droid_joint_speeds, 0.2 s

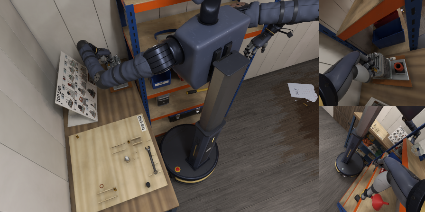R joints 72 143 -118 115 123 -70 -132, 17 -466 242, 0 0 -100, 13 99 0, 96, tips 15 -12 123, 21 106 124, 4 106 125, -13 107 122, -28 104 102. L joints 46 38 -38 61 86 -80 -77, 584 289 187, 0 0 -100, -15 99 0, 0, tips 14 -38 123, 25 -57 126, 5 -42 120, -10 -43 56, -22 -42 51. Torso joints 931. Base. Camera -428 561 1135, 46 -30 -83, -59 -81 -4

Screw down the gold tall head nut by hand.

[0.00, 0.00, 0.00, -0.01, 0.00, 0.00, -0.01, 0.00, 0.000, 0.000, 0.000, 0.000, 0.000, 0.000, 0.000, 0.000, 0.000, 0.000, 0.000, 0.000, 0.000, 0.000, 0.000, 0.12, -0.08, -0.05, -0.20, 0.04, -0.20, -0.35, 1.00, 0.000, 0.000, 0.000, 0.000, 0.000, 0.000, 0.000, 0.000, 0.000, 0.000, 0.000, 0.000, 0.000, 0.000, 0.000, 0.000, 0.000, 0.000, 0.00]
